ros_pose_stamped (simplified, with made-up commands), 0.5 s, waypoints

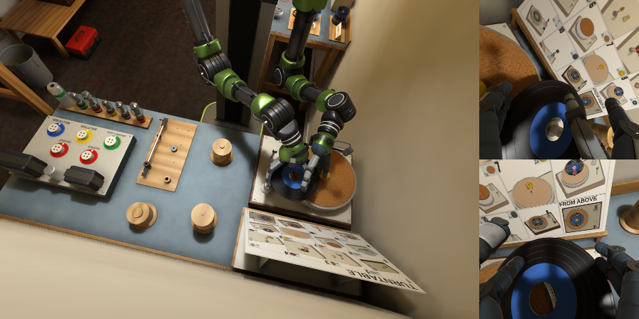R 604 279 196, 65 9 -76, 0 -99 -12, 98, tips 0 -58 145, 12 57 147, -12 57 147. L 573 359 224, 70 7 -71, 60 -59 54, 126, tips 0 74 146, 12 -72 147, -12 -74 146. Base. Camera 862 110 889, -41 0 -91, -19 98 9
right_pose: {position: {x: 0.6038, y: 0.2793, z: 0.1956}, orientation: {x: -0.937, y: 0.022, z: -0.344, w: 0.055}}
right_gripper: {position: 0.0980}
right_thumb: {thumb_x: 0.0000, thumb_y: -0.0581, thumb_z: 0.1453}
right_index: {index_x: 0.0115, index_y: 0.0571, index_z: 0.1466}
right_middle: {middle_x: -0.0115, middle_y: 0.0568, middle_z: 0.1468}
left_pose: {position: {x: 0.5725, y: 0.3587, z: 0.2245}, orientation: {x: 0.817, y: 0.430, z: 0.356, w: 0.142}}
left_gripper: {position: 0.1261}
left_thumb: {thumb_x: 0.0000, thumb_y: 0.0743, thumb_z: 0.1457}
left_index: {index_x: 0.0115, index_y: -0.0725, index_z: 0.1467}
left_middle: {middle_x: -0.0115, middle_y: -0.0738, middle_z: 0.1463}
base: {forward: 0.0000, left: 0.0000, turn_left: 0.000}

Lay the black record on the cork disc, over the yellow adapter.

right_pose: {position: {x: 0.5554, y: 0.4041, z: 0.1798}, orientation: {x: -0.938, y: -0.042, z: -0.334, w: 0.084}}
right_gripper: {position: 0.0826}
right_thumb: {thumb_x: 0.0000, thumb_y: -0.0579, thumb_z: 0.1453}
right_index: {index_x: 0.0115, index_y: 0.0568, index_z: 0.1466}
right_middle: {middle_x: -0.0115, middle_y: 0.0444, middle_z: 0.1478}
left_pose: {position: {x: 0.5150, y: 0.4752, z: 0.2080}, orientation: {x: 0.783, y: 0.492, z: 0.361, w: 0.118}}
left_gripper: {position: 0.1155}
left_thumb: {thumb_x: 0.0000, thumb_y: 0.0742, thumb_z: 0.1457}
left_index: {index_x: 0.0115, index_y: -0.0728, index_z: 0.1465}
left_middle: {middle_x: -0.0115, middle_y: -0.0626, middle_z: 0.1504}
base: {forward: 0.0000, left: -0.0003, turn_left: 0.000}
